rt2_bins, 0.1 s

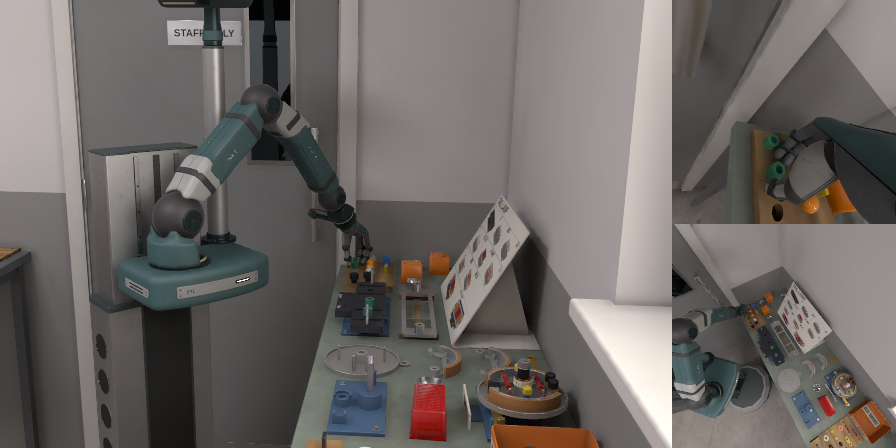R -17 599 20, 0 0 -100, -10 100 0, 30, tips 16 24 124, 24 70 126, 6 70 125. Base. Camera 1552 -785 627, -75 62 -23, 64 77 1

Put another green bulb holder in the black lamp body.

0 128 128 128 128 128 128 175 128 128 128 128 128 128 128 128 128 128 128 128
